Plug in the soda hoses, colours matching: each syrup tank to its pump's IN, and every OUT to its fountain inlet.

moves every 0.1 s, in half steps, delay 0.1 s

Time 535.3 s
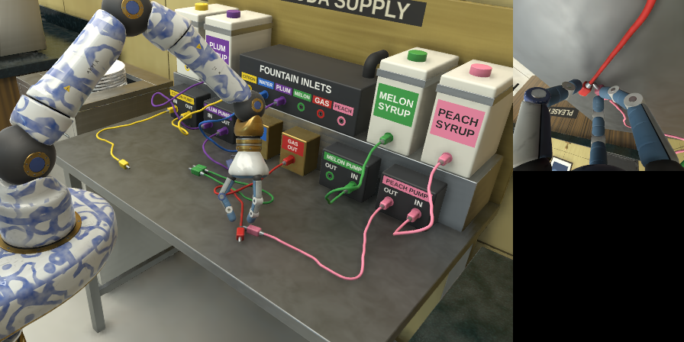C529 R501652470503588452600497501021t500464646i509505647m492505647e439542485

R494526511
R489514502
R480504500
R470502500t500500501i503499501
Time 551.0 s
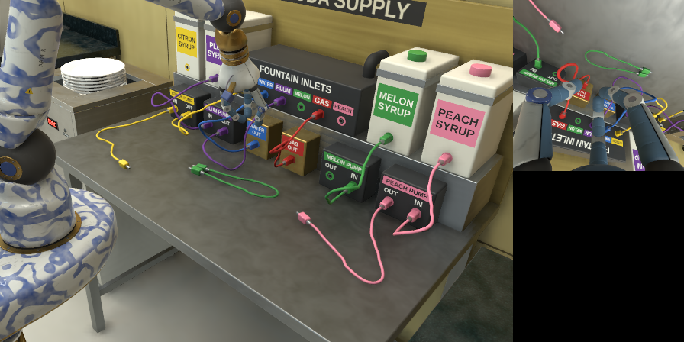C529 R498602499517596524426497567021t500464647i508505647m491505647e420519445

R459532502491472496500
R455542506486454495500
R458548509481442496500
R466550512480436497500
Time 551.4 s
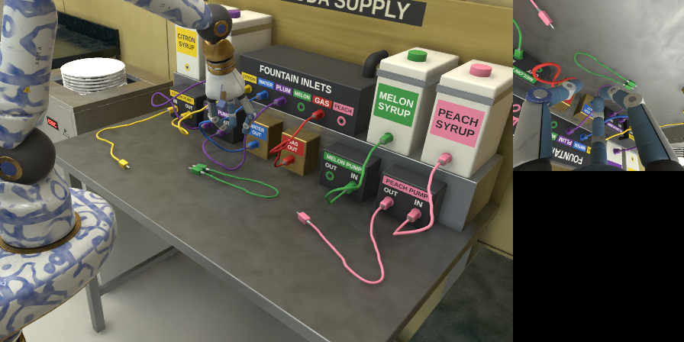C529 R489610499514597520411504546021t500464647i508505647m491505647e417519445

R473552512480432497500
R479552512481432498500
R482552514483430500500
R488552516484430501500
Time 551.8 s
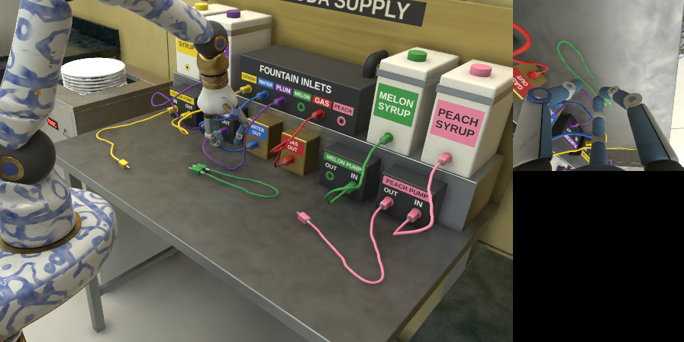C529 R484621502508599511400508496021t500464647i508505647m491505647e423521447

R492554517486432502500
R496554519486432502500e566532509
R498558523486432505500e570538513
R502562524488434506500
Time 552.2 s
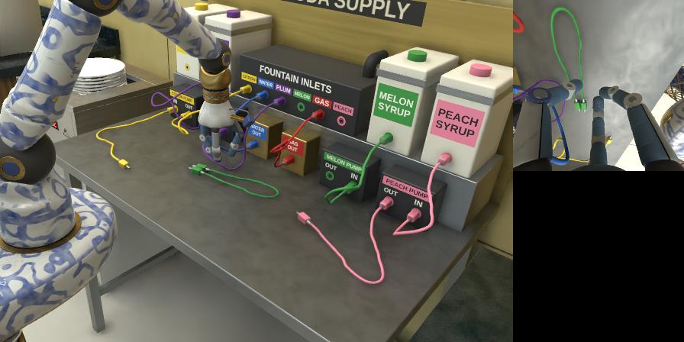C529 R482633506502600503416503446021t500464647i508505647m491505647e436526449

R505562526492446507500e571552516
R508556523495462504500e568554506
R510540517499480502500e549544502
R508526513e529528502
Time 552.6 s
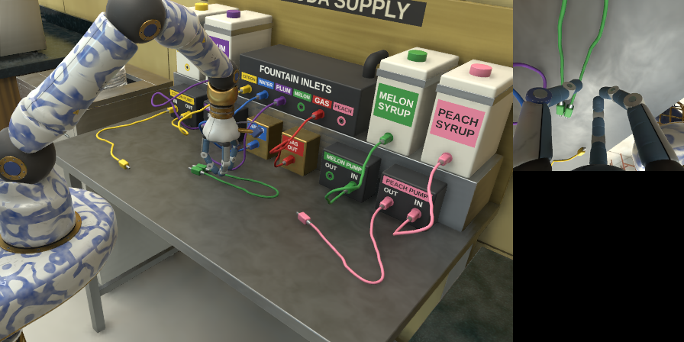C529 R483646511497600497440496420021t500464647i508505647m491505647e451537452

R504512508e513512502
Re504502501
hold
R498500499
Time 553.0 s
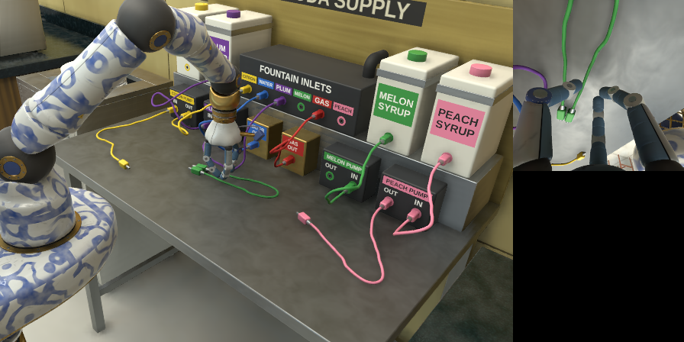C529 R484648512497600497441496419021t500464647i508505647m491505647e455541452

R500502500
R509510502500496500500
R516524505500492500500
R518540506498490499500
